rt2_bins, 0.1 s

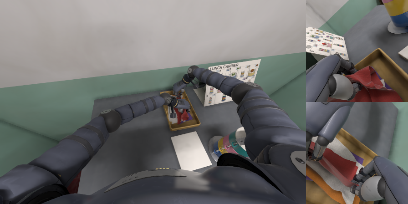R 593 -289 61, 0 -25 -97, 1 97 -25, 0, tips 14 39 125, 20 53 126, 4 50 126, -12 47 122, -27 49 110. L 442 -280 59, -1 -25 -97, 1 97 -25, 0, tips 16 -45 122, 21 -58 125, 4 -57 125, -12 -53 122, -28 -55 109. Base. Head -9 54. Camera 122 -11 685, 58 -9 -81, -15 -99 0

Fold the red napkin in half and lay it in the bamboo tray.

0 128 128 128 128 128 128 255 128 128 128 128 128 128 128 128 128 128 128 128 128 128 128 128 127 128 128 128 129 255 128 128 128 128 128 128 128 128 128 128 128 128 128 128 128 128 128 128 128 128
